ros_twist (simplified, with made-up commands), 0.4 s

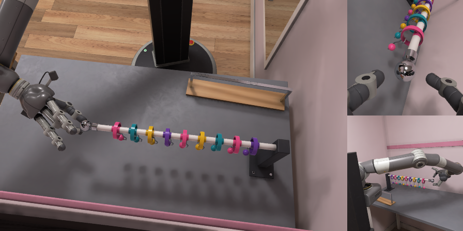R 610 -435 1010, 51 67 -54, 71 3 71, 66, tips 0 -45 175, 30 124 157, 0 44 178, -30 122 159. Base. Camera 957 -191 1784, -37 7 -92, 20 98 0

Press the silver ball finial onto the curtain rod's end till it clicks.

twist: {linear: {x: -0.112, y: -0.026, z: 0.118}, angular: {x: 0.00, y: 0.00, z: 0.00}}
gripper: {position: 0.067}
thumb: {thumb_x: 0.000, thumb_y: 0.000, thumb_z: 0.000}
index: {index_x: 0.000, index_y: 0.000, index_z: 0.000}
middle: {middle_x: 0.000, middle_y: 0.000, middle_z: 0.000}
ring: {ring_x: 0.000, ring_y: 0.004, ring_z: -0.004}
cmd_vel: {linear: {x: 0.000, y: 0.000}, angular: {z: 0.000}}
